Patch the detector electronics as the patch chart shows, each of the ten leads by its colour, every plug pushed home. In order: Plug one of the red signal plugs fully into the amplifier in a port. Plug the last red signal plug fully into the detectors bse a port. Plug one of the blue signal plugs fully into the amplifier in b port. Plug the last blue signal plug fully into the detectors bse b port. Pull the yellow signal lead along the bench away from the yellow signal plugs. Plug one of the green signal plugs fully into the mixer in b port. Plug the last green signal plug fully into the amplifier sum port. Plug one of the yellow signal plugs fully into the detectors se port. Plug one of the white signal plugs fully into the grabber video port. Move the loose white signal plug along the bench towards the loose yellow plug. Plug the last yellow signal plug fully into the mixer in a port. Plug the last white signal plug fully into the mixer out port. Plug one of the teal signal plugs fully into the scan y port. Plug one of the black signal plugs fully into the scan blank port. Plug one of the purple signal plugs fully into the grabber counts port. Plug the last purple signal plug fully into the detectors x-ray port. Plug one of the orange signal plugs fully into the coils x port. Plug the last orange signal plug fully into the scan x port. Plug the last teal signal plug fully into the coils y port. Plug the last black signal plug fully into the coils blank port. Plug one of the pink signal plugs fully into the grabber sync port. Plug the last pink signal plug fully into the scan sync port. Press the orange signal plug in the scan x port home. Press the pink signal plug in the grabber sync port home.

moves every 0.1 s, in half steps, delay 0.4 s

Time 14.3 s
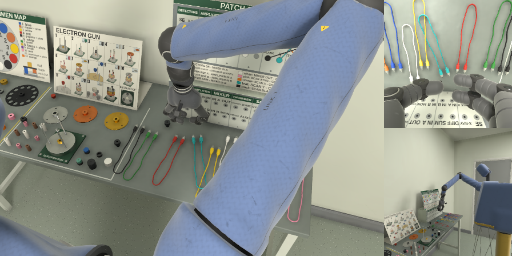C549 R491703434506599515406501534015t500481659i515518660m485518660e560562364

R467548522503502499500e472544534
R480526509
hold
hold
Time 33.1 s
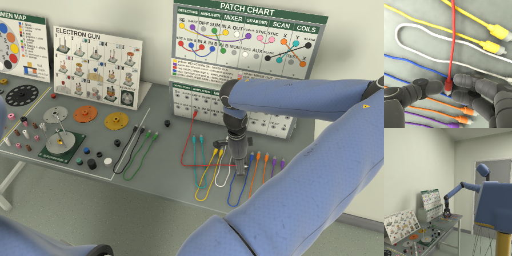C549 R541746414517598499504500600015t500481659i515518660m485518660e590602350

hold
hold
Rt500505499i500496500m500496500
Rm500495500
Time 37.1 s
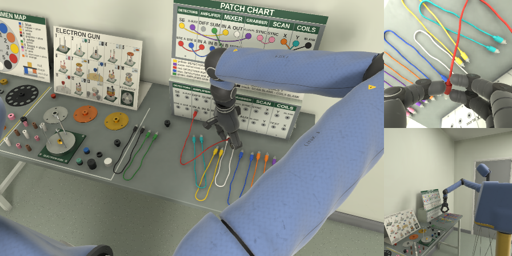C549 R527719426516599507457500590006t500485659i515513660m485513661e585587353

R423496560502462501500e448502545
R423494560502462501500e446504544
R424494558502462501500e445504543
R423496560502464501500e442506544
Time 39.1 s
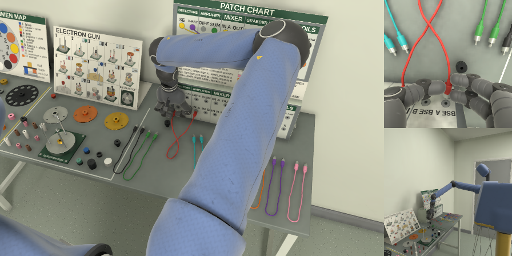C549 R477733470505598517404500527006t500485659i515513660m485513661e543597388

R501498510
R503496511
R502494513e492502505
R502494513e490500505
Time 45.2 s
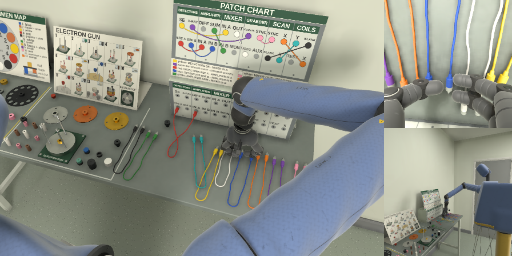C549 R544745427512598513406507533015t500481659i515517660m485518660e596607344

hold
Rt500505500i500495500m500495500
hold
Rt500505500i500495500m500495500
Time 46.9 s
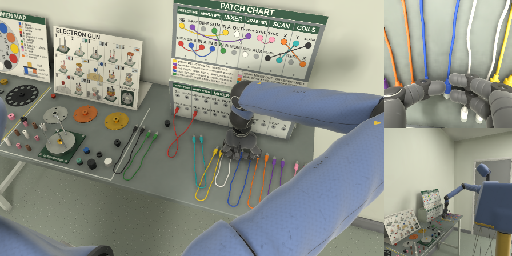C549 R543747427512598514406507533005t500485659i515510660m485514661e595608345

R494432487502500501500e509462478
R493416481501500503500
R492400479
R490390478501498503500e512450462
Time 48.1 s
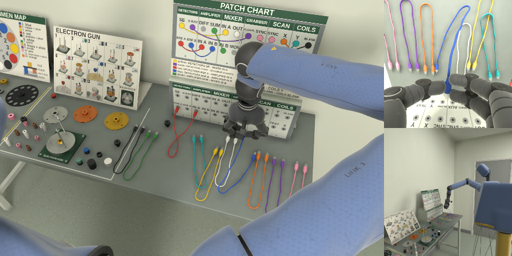C549 R540702418508598516405503531005t500485659i515510660m485514661e601586328

R430476586501498503500e442472575
R435496582501498503500e449500574
R442524575502498504500e456520571
R445552565502498504500e462538568
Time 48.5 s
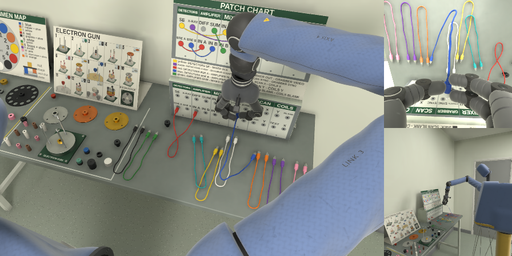C549 R529685429505599516405500530005t500485659i515510660m485514661e592571335

R454580551502498504500e474556561
R462594538504498505500e483562550
R469600530e487564544
R472600530503498502500e485568543
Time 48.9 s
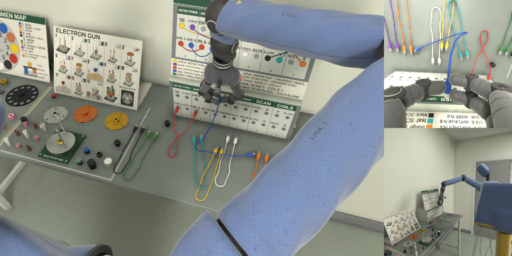C549 R517690445502599516404498529005t500485659i515510660m485514661e581573350

R472602530503498502500e482574543
R475600532
R484584530503500502500e490578531
R489566526
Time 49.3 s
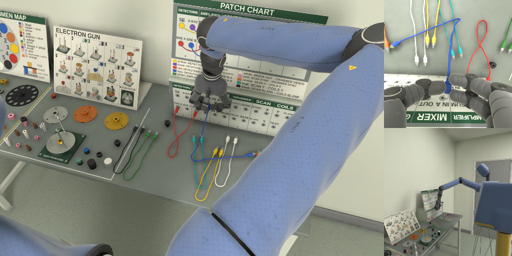C549 R511707452500599517404496528005t500485659i515510660m485514661e577581359

R496546518
R499530513
R499514509
hold
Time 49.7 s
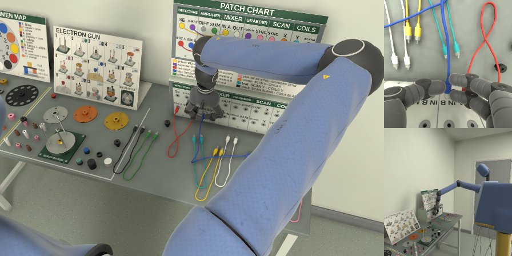C549 R506728460499599517404494527005t500485659i515510660m485514661e572598369

hold
hold
hold
hold
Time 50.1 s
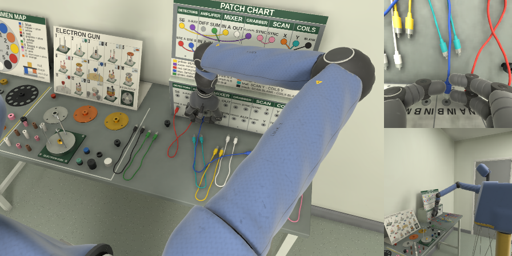C549 R507733462499598518404494527005t500485659i515510660m485514661e571602370

R500498504498498499500
R501498510497496501500
R500498514497498501500
R503496514
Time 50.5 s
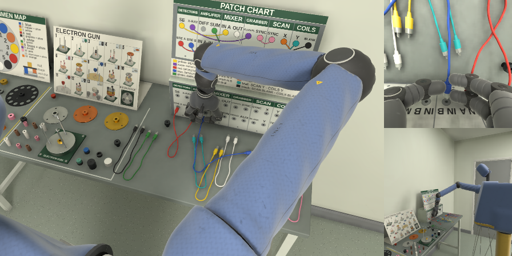C549 R507733462499598518404494527005t500485659i515510660m485514661e571602370

R502494513
R503494511
R502494513
R502494513
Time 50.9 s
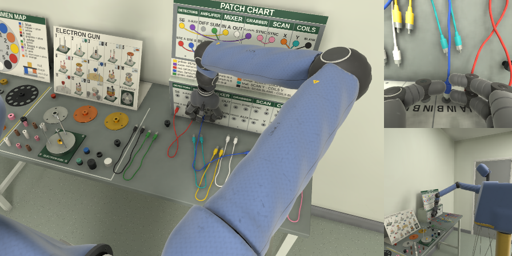C549 R507733464498599516404494526005t500485659i515511660m485514661e570602371

R502494513
R500494512
hold
hold
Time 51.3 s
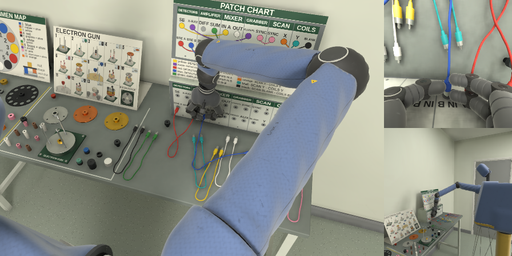C549 R508733466498599516404494526005t500485659i515511660m485513661e569602372

hold
R499494506t500505497
R499494502t500502499i500498499m500498499
R498494496503502502500t500499500i500501500m500501500
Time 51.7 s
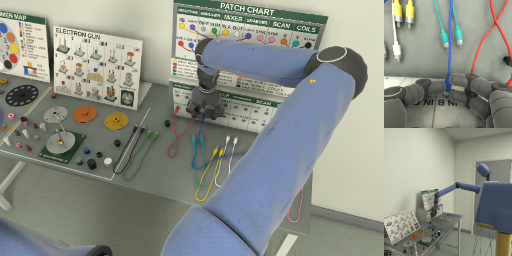C549 R508733467498599516404494526005t500485659i515511660m485513661e568603373

R495494490504504505500t500498500i500502500m500502500
R490496478504504505500t500497500i500504500m500504500
R486498470505504503500t500496500i500506500m500504500e519504484
R482498477t500498500
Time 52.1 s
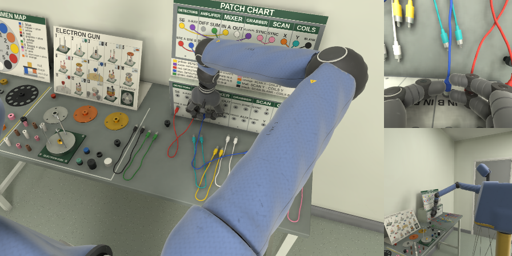C549 R508732467498599516404494526005t500485659i515511660m485513661e569603372

R484498492
R490500505
R499500513
R500498514
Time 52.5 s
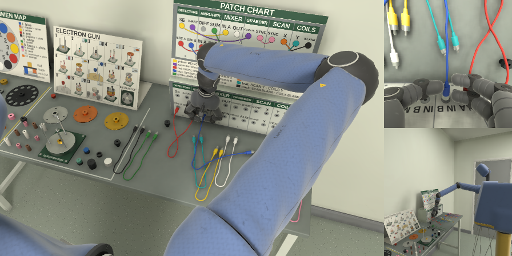C549 R506732463496598520405490529013t500481659i515515660m485517661e573603369

R500496514
R502496515
R501496517
R500498512
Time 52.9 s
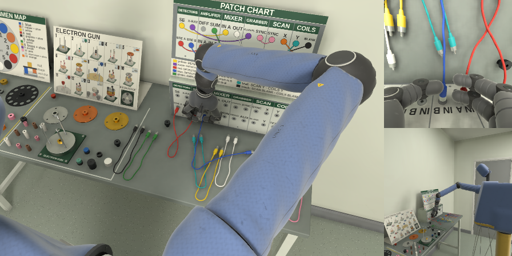C549 R505733463496598519405490529014t500481659i515517660m485518661e572603370

hold
hold
Rt500500501
hold
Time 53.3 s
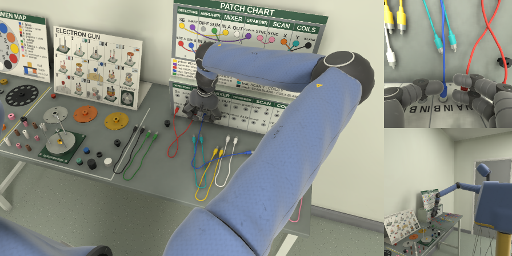C549 R505733464496598519405490529015t500481658i515517660m485518661e571604370

hold
hold
hold
Rt500500502
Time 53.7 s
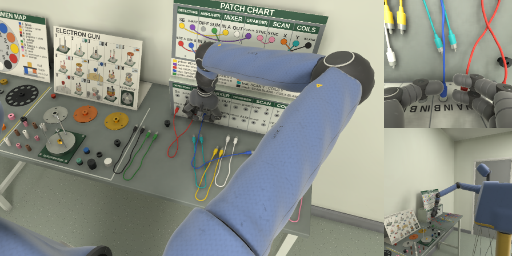C549 R505733464496598520405490529015t500481658i515517660m485518661e571604370

hold
R499498506
R500496493
R499490478t500500502
R499470476t500500501
R505452477500502500500t500500499e513472482
R528460470498520499500
R551482459497540498500
R571496454495552497500
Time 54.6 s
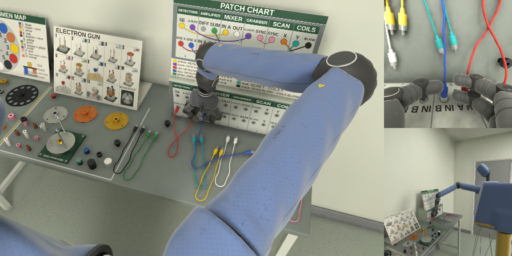C549 R506732463496598520405490529015t500481660i515517660m485518661e573603369

R579498453495556497500e532502468
R579496448495558497500
R578492447495560497500
R579494448493562496500
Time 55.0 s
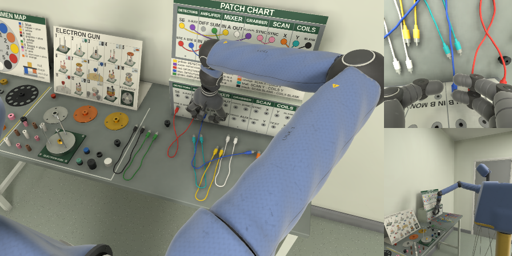C549 R514726455500598519412491547015t500481659i515517660m485518661e580600362

R581494449494562494500e524504473
R578496450494560494500e521500473
R576494450496558495500e523500470
R565496456495554497500e509480482
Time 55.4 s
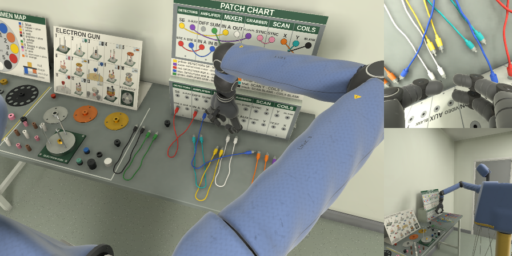C549 R531725445509599514439494579015t500481659i515517660m485518661e588600353

R551494468495544497500e499474494
R525494483495526497500
hold
R498498499499502497500
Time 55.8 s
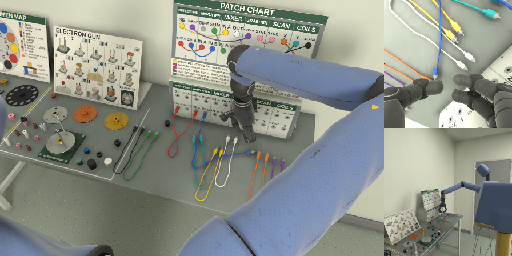C549 R546725436515599507473497596015t500481659i515517660m485518661e592600348

hold
R498498499500500500500
R495502497500498500500
R489518495500494500500
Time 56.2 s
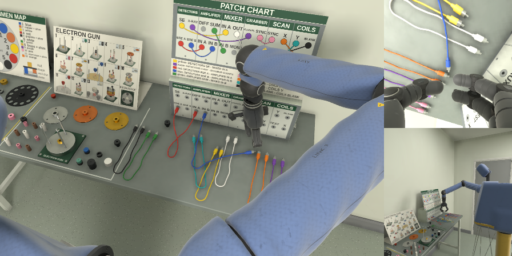C549 R553725431517599501494500600015t500481659i515517660m485518661e592596347

R481540493500488500500
R481564493500486500500
R485576493500486500500e500544512
R490568496e497538512
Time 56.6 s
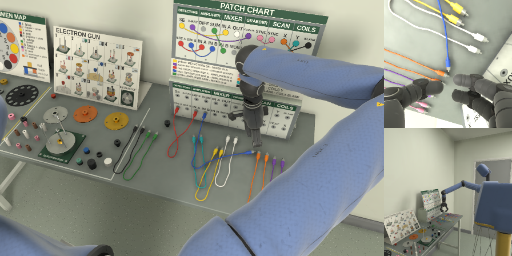C549 R553725431518598501494500600015t500481659i515517660m485518661e592597347

R497548498503496499500
R497536498
R498528496
R497514498
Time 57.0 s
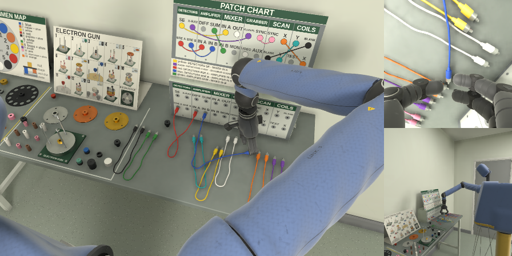C549 R550739430517598502484501599015t500481659i515517660m485518661e591604351

hold
hold
Rt500501500i500499500m500498499
Rt500505500i500495500m500494499
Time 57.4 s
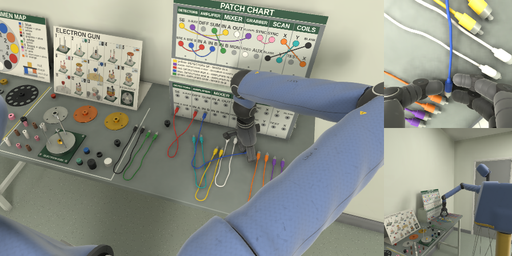C549 R550747430517598503483500599015t500481659i515517660m485518661e591608351

hold
Rt500504500i500495500m500495500
Rt500499500i500495500m500501500
Ri500495500m500501500
R498498499i500494500
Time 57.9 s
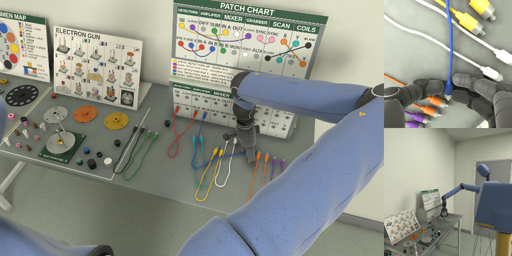C549 R550747430517598503483500599012t500482659i515516660m485516660e591608351

Rt500502499i500499499m500498499
Rt500504498i500499498m500496498
Rt500505498
hold
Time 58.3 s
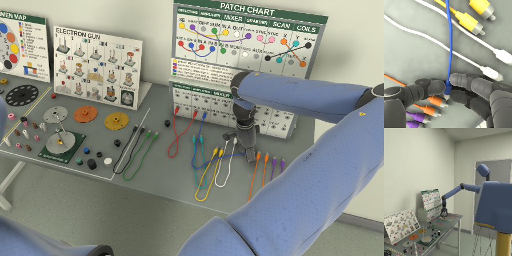C549 R550747430517598503483500599007t500484659i515511661m485514660e591608351

hold
R498496499t500504498i500497498m500496498
R498490499
R498480499
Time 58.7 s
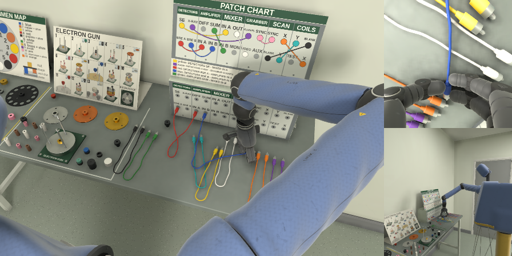C549 R550747430517598503483500599005t500484658i515510660m485514660e591608351

R497466498499494502500
R497452498499486502500e505472489
R497432501500478500500e504458486
R494416501500472500500e508454479
R479408508499466502500e502454485
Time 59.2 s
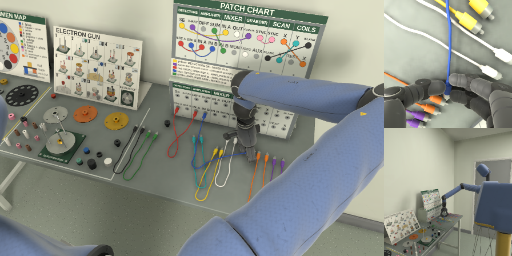C549 R550746430517598503483500599005t500485658i515510660m485514660e591608351

R462410516497464501500e487452502
R436430531497464501500e469462528
R416456544497462501500e457476546
R406480550496462502500e450490558
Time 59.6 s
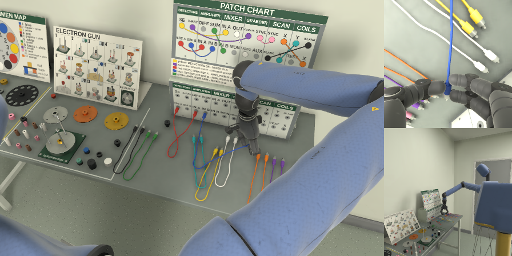C549 R550733430516599506469500595005t500485658i515510660m485514660e593599347

R405492547496462502500e447496559
R403494546499460502500e445498558
R405494547501460503500e445500555
R402492547501462503500e442500556
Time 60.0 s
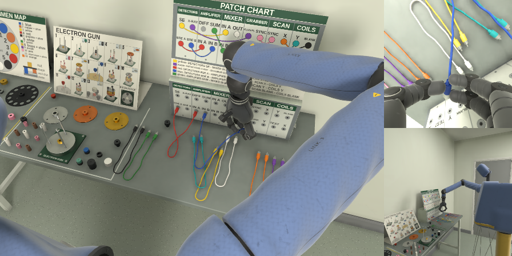C549 R536719438513599508442501581005t500485658i515510660m485514660e584590354

R405494547499462502500e440504555
R404494549499462502500e436504554
R407502548499466502500e435508551
R410520550501468503500e434520553
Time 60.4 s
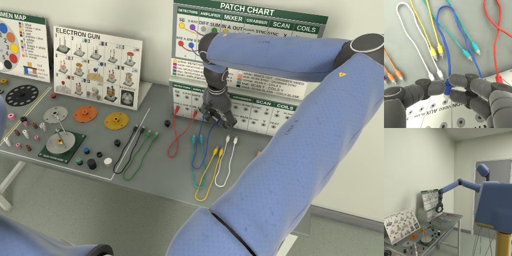C549 R518718447509599510423501564005t500485658i515510660m485514660e575588363

R424540550501470503500
R452552539501480503500
R478554528502490501500
R494544517
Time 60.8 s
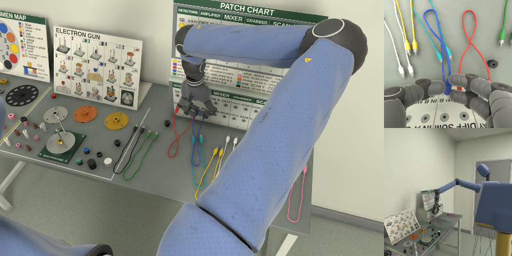C549 R496719459505599510408501539005t500485658i515510660m485514660e557589378

R497530508
R499514502
R497504501
hold
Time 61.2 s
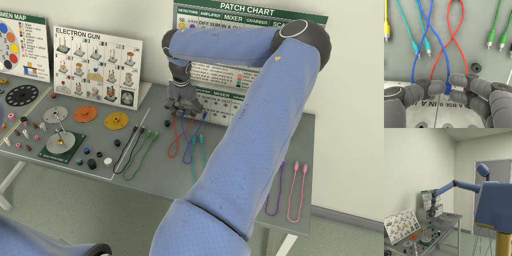C549 R487730467503599510404500527005t500485658i515510660m485514660e550597384

R497498498
hold
R498498503
R499498509
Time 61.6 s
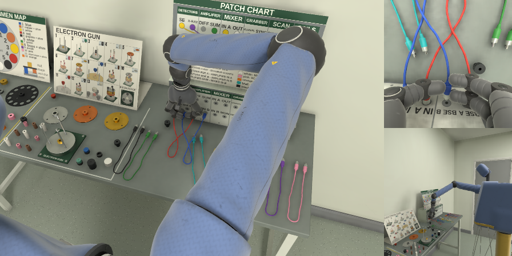C549 R487733467503599511404500527005t500485658i515510659m485514660e550599384

R500498512498498499500e486500508
R502498513
R503496514500500500500
R504496512
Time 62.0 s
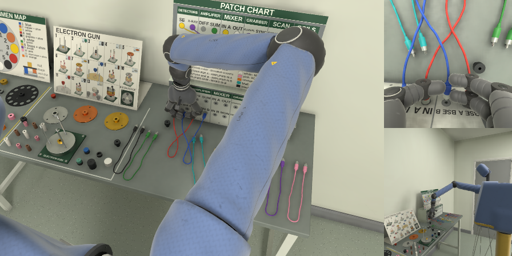C549 R487733468503599511404499527005t500485658i515510659m485514660e550599385

R503496514
R502498515
R502498513
R501498510
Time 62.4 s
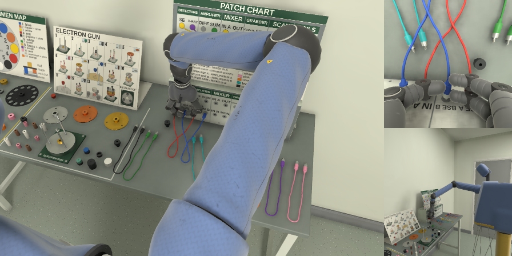C549 R488733471503599510404500527005t500484659i515510659m485513660e548598386

hold
hold
R501498506t500503498i500498499m500498499
R499498502503500499500t500501500i500499500m500499500
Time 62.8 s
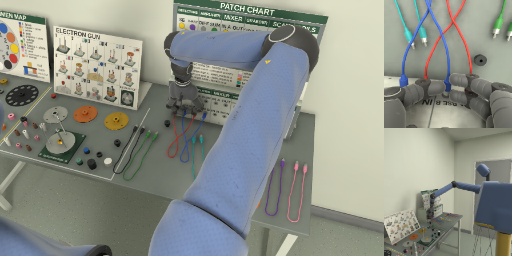C549 R488733472503599510404500527006t500484659i515511660m485513660e547599386

R499498494511502497500t500498500i500502500m500502500
R495498485518502497500t500497500i500503500m500503500
R490498475521502497500t500496500i500504500m500504500
R484498469518502497500
R482498477i500504500
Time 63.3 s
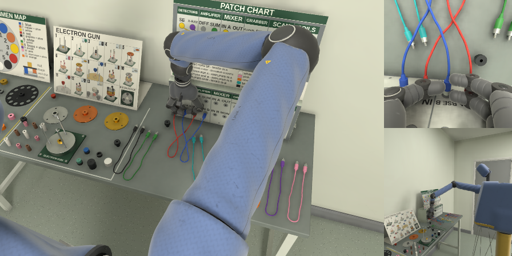C549 R488733472503599512404500527006t500484659i515511660m485513660e547599386

R482498491504500500500
R490500505t500501500e491504506
R499500513
R503496514
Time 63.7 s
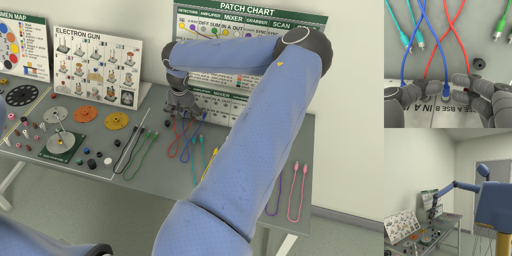C549 R486733468506597525404498528014t500480659i515515660m485517660e553598383

R503496514
R504496517
R502498515
R501498510
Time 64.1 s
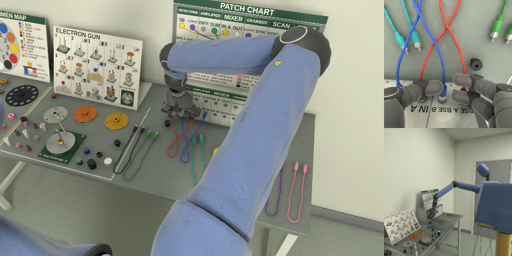C549 R485733469505597525404498528014t500481658i515517660m485517659e552598383

hold
Rt500499502
hold
R500498507
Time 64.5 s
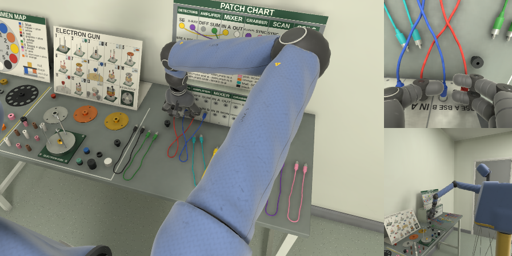C549 R486733470505597525404498528013t500482657i515517660m485517660e552598383

R500496493
R501490479t500499502
R501472475
R500454474t500500499e514472485
R506460452498494499500e523470479
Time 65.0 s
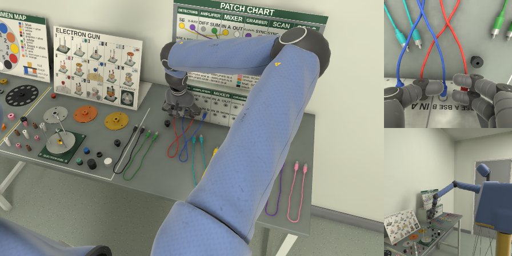C549 R486733470506597526404498528014t500481659i515517660m485517660e552598383

R513482423497490498500e541484469
R519494406496486500500e553490460
R520498397494484501500e556492455
R522496393493482500500e556488452
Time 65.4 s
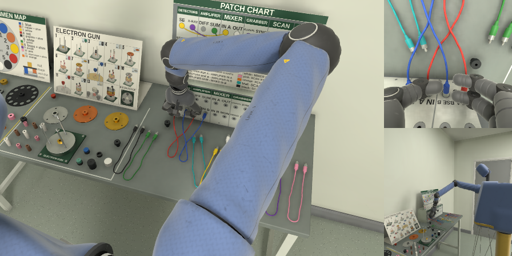C549 R487727465505596526404498527014t500481659i515517660m485517660e555594381

R522496389494482499500e558492449
R519494390494482499500e556494448
R518494391493484500500e554494447
R521494391493484500500e554492444
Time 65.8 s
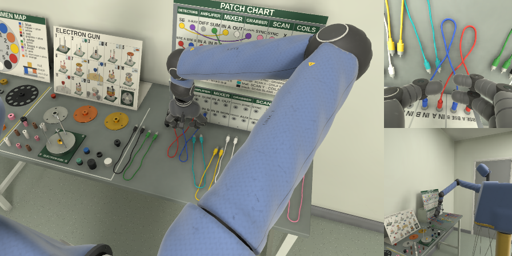C549 R492726442503597523401499516014t500481658i515517660m485517660e568589369

R521496395494484499500
R518498407494484499500
R513496430494486499500
R505496461496492500500
